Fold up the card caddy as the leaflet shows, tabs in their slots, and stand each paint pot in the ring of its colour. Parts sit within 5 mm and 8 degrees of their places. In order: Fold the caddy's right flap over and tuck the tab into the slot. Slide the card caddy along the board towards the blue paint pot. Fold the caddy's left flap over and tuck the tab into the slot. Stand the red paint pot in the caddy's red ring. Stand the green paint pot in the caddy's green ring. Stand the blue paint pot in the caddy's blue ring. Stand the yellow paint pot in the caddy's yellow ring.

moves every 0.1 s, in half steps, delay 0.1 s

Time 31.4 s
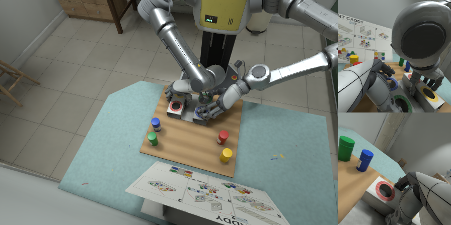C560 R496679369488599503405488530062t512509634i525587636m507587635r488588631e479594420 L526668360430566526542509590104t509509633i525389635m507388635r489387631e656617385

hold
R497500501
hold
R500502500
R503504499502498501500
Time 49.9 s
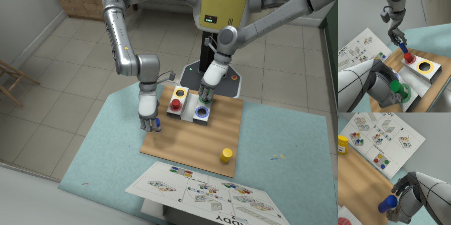C560 R472666338500600500485500401046t514520634i525581636m507582635r489583631e442593441 L528663369501600501555499584029t515472634i525427635m506427635r489432631e619565393

R503510503t501509500i500494500m500495500r500495500 L502524501t500499500i500501500m500501500
R501504503t500503500i500494500m500495500r500495500 L502512501t500501500i500499500m500499500r500499500
R501502503t500499500i500498500m500499500r500495500
Rt500504499i499497499m500498499r500494500 L501496503t500501500i500499500m500498500r500498500
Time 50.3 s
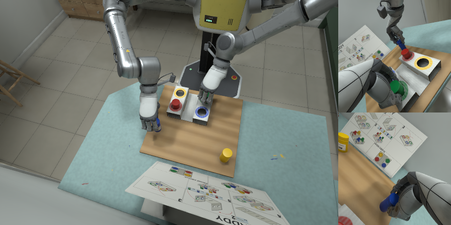C560 R472668338500600500485500401031t515527634i525574636m506574636r489574631e441594440 L528668369501600501555499584031t515474634i525426635m506427636r489432631e618569391

Rt501510498i499495499m500498499 L501492503i500498500r500498500
R500492500t501511497i499495498m500497499 L501482503t499504500i500495500m500495500r500495500
R502476501t501511498i499493498m500495499 L502468501t499507500i500492500m500492500r500489500
R505454502500498500500t500510498i499492498r500498500 L502452495r500489500
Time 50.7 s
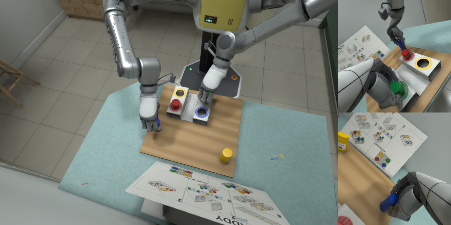C560 R472668338500600500485500401029t515528634i525574636m506573635r489568631e442595440 L528667369501600501555499584035t514475634i525423635m506424636r489429631e618568392

R511430505t500510498 L505434480i500497500r500492500e509458528
R531426510500494500500t500511498 L510438454500498500500e509466524
R565450521500488500500t500511498 L518468422500496500500e506494505
R592478525500482500500t500511498 L522498400500496500500e501518487
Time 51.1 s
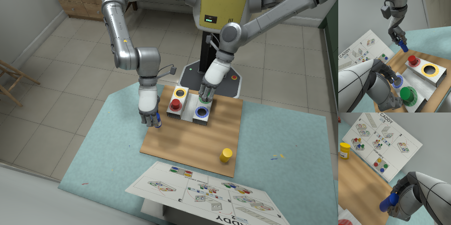C560 R475656339501600500487500401029t515527634i525573635m506572635r489566631e442589442 L529655364501600501554499584048t513481634i525417635m506417636r489417631e621561397

R602496527500478500500t500511498i500493499 L523508392499496502500
R606500529500478500500t500511497e528486482 L522508394497496501500e505544469
R607504531500480500500t500511497 L523508396497494501500e502550466
R603502530500480500500t500511497i499494498 L524508394e491544472
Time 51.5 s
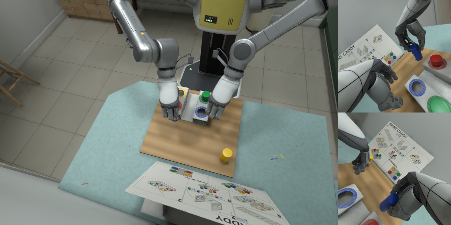C560 R495655344500600500502500400029t515527634i526573636m507572636r489566631e447585440 L533656342500600501552499585048t513481634i525417635m506417636r489417631e622566393

R597504529501480498500t500511498 L521508395497496501500e480538476
R583502525501482498500t500511497 L521508397496496500500e474540475
R565500521500486500500t500511498 L519508401496496498500e470542473
R543500516500492500500t500511498 L518506413498496499500e472544474
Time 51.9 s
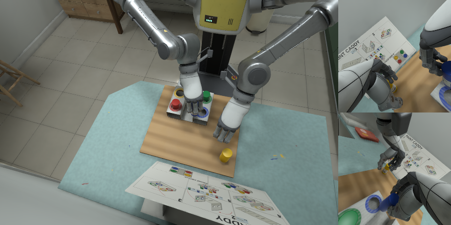C560 R515656349500600500516500401029t515528634i525573635m507572636r489566631e453583436 L538658320500600501550499587048t513481634i525417635m506417636r489417631e620573389

R524500509501496498500t500511498 L512504435497496501500e476538480
R513500506t500511498 L509504456
R505498504500498500500t500511498 L505502476
Rt500511498 L503498488
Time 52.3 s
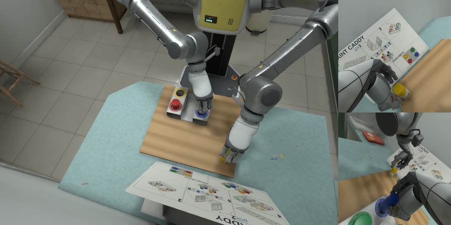C560 R522656351501600500520500402029t515528634i525573635m507572636r489566631e456582435 L541660305500600501548500588048t513481634i525417635m506417636r489417631e616580385

Rt500511497
Rt500511497
Rt500511497
Rt500511498
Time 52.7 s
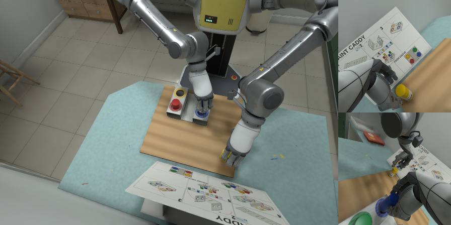C560 R522656351500600500520500402029t515528634i525573635m507572636r489566631e456582435 L541660303500600500548500588048t513481634i525417635m506417636r489417631e616581384

Rt500511498
Rt500511498
Rt500511498 L498498504
Rt500511497
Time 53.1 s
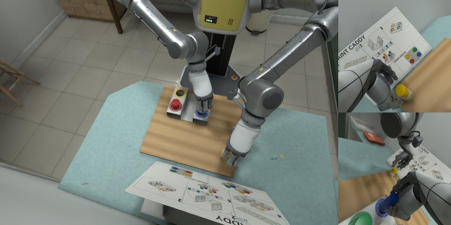C560 R522656351500600500520500402029t515528634i525573635m507572636r489566631e456582435 L541660303500600500547500588048t513481634i525417635m506417636r489417631e616581384

Rt500511497
Rt500511497
Rt500511498
Rt500511498
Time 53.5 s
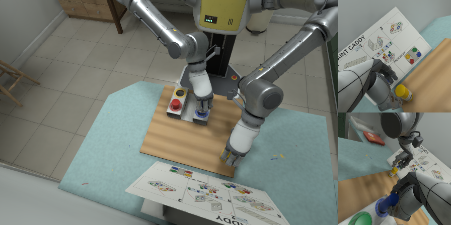C560 R522656351500600500520500402029t515528634i525573635m507572636r489566631e456582435 L541660303500600500547500588048t513481634i525417635m506417636r489417631e615581384

R501506503499500502500t500511498 L501508503
R502516505498500504500t500511498 L501520503
R503528503t500511497 L499530502
R501534503t500511497 L499532502t500497500i500501500m500502500r500501500
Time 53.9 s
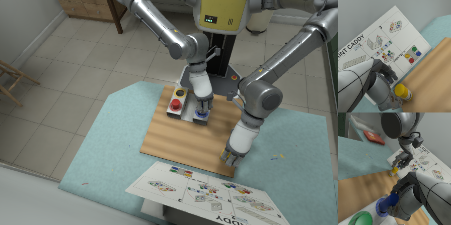C560 R522658351499600500520500402029t515528634i525573635m507572636r489566631e457583434 L541662303500600500547500588048t513481634i525417635m506417636r489417631e615582384

R499536502t500511497 L498526504t501494500i500505500m500505500r500505500
R499534502t500509498i499495499m500497499 L500518504t502491500i500508500m500509500r500508500
R500526504t500503500i500498500m500499500 L500510504t501495500i500510500m500506500
R500518504t500499500i500501500m500501500 L500506504t501496500i500505500m500506500r500505500
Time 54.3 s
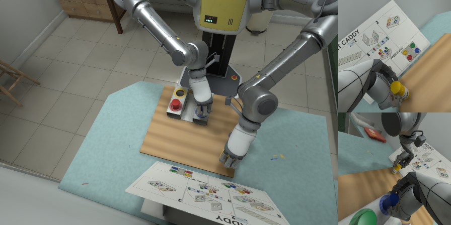C560 R522665351499600499520500402029t515528634i525573635m507572636r489566631e457586432 L541668303500600500547500588037t514475634i525422635m506423636r489422631e615585383

Rr500501500 L500504504t500499500i499500500m500504500r500504500
R499498502i500501500m500501500r500502500 L501504503t500496499i499502499m500501499r500506500
R499494502t500499500i500501500m500501500r500502500 L499502502t501492498i499505499m500501499e487504499
R499490502t500497500i500503500m500503500r500503500 L499496502t501489498i500507499m500502499
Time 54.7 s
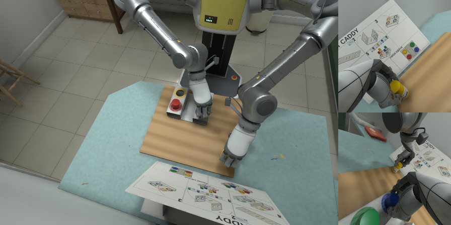C560 R522668352499600499520500402032t515526634i526575636m507574636r489567631e457587432 L541669303500600500547500588031t515473634i525425635m506427636r489429631e615586382

R499474502t499494500i500506500m500507500r500508500 L498482504t500490498
R498456504t499494500i500507500m500508500r500511500 L501464503t500493499i500505499r500501500
R484436510500504500500r500511500 L500436504t500494499
R465426519500508500500i499502500r500508500e476466533 L499414506t500494499
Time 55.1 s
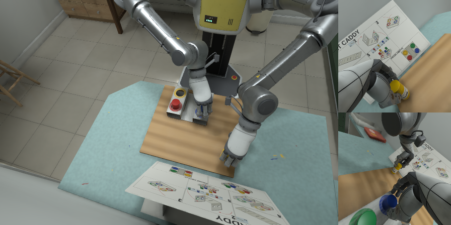C560 R522663351499600500520500402043t514521634i526581636m507580636r489576631e457585433 L541666303500600500547500588029t515472634i525426636m506427635r489432631e615584383

R434446534500512500500r500504500e459468547 L489406524t500492498i499506498m500503499
R408476543500516500500 L477416545t500490497
R394492548501520498500 L461446570501502498500t500489497i499507498e489454524
R393496550501522498500 L451476588501504498500t500489498e485458524
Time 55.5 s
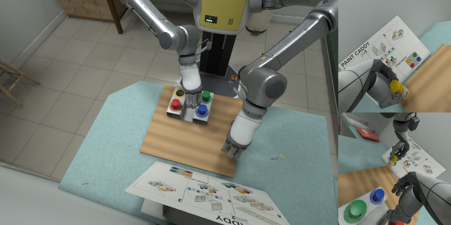C560 R510653357499600499512499401047t513519634i525583636m507583636r489583631e448578443 L539649307500600499548501588029t515472634i525426635m506427635r489432631e617575387

R393496550500522500500 L447494597t500490498i499507499e481464522
R396494549502520501500 L448498599500502500500t500490498e480470519
R396494549502520501500 L448498599500504500500t500490498e478474519
R396496549502520501500 L449500598t500490497e475478517
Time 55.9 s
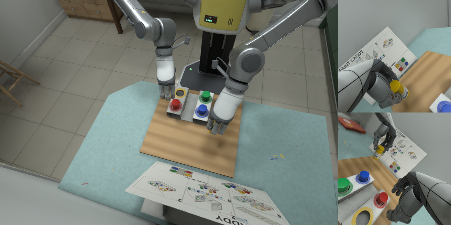C560 R487652367500600499496499400047t513519634i525583636m507583636r489583631e435576458 L528646326500600499549501587029t515472634i525426636m506427635r489432631e614566393

R396496549500520500500 L449500598502504501500t500490497e471480515
R397494547500520500500 L448498599502504501500t500490497e467480515
R400496546502520501500 L450498600t500490498e464482516
R404496546502520501500 L451498598500504500500t500490498e459484517
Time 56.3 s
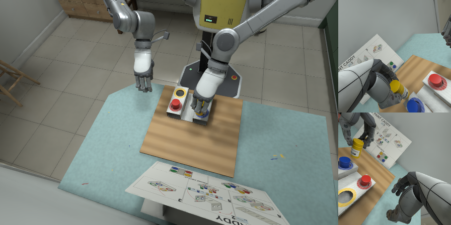C560 R468651376500600499484499401047t513519634i525583636m507583636r489583631e425577475 L518646344500600499551501586029t515472634i525426636m506427635r489432631e609560397

R421496539500516500500 L450498596t500490498e456484519
R443496529500512500500 L450500596502504501500t500490498e451486520
R466496517502508501500 L455512589t500490498e451494515
R482496510 L462526579502504501500t500490498e450504508
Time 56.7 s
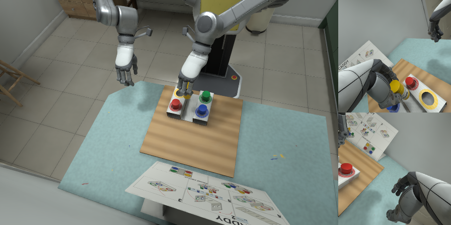C560 R449651385501600499471499404047t513519634i525583636m507583636r489583631e420580488 L507646365500600499553501585029t515472634i525426636m506427635r489432631e600556402

R494496504 L478538549t500490498
L491542520t500490498
L501534503t499490498
R504498500 L504520500t499490498
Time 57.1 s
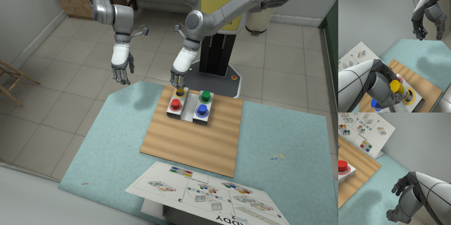C560 R444651387501600500469500405047t513519634i525583636m507583636r489583631e419580489 L500653378500600499555500584029t515472634i525426636m506427635r489432631e592558402

L504506502t499490498
Lt499490497
Lt499490497
Lt499490497
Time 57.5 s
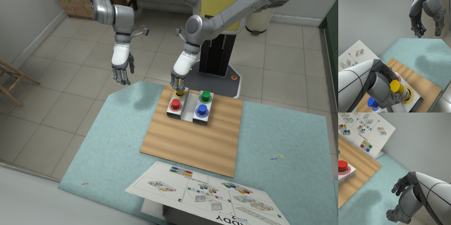C560 R445651387500600500469500405047t513519634i525583636m507583636r489583631e419580489 L500656378500600500555500584029t515472634i525426636m506427635r489432631e592560400

Lt499490498
Lt499490498
R504498502 L504498500t499490498
L505498498t499490498
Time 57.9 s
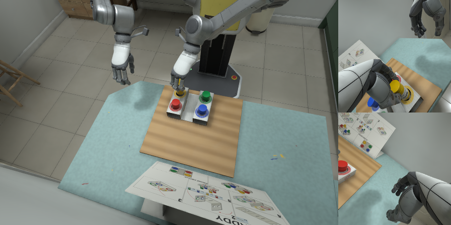C560 R445651387500600500469500405047t513519634i525583636m507583636r489583631e419580489 L500656378500600500555500584029t515472634i525426636m506427635r489432631e592560400

R504498500 Lt499490498
Lt499490498
R504496502 Lt499490498
Lt499490498
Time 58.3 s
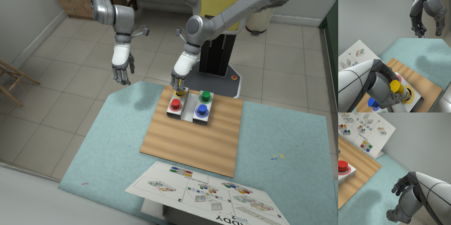C560 R445651386500600500469500405047t513519634i525583636m507583636r489583631e419580489 L500656378500600500555500584029t515472634i525426636m506427635r489432631e592560400

L503502503t499490498
L503510503t499490497
L501522503498500499500t499490497
L502532501t499490498
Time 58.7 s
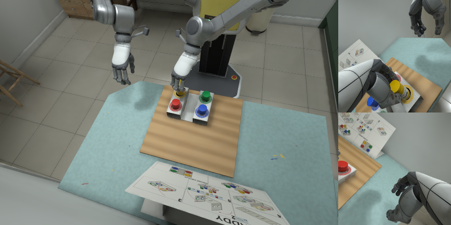C560 R445650387500600500469500405047t513519634i525583636m507583636r489583631e419580489 L500658378500600500555500584029t515472634i525426636m506427635r489432631e592561399

L502536501t499490498e484524486
L504536502t499490498
L504530502t499495499i500504499m500501500
L502522501t500499500i500501500m500501500
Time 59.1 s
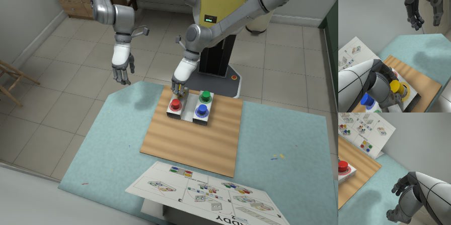C560 R445651387500600500469500405047t513519634i525583636m507583636r489583631e419580489 L500666378501600499555501584029t515472634i525426636m506427635r489432631e590565397

L502512501t500501500i500499500m500499500r500499500
hold
L504496502t500501500i500499500m500498500r500498500
L504492502i500498500r500498500
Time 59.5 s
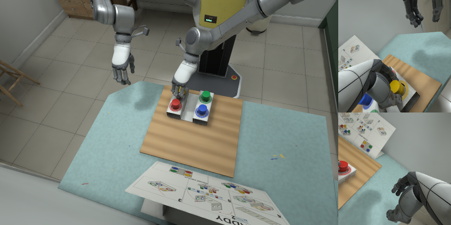C560 R445651387500600500469500405047t513519634i525583636m507583636r489583631e419580489 L500668378501600499555501584032t515474634i525425636m506426635r489431631e589568395

L502482501t499504500i500495500m500496500r500495500
L502466501t499507500i500493500m500492500r500489500
L510446498500498500500t499506500r500489500e514464522
L529430489500496500500r500492500e531454528
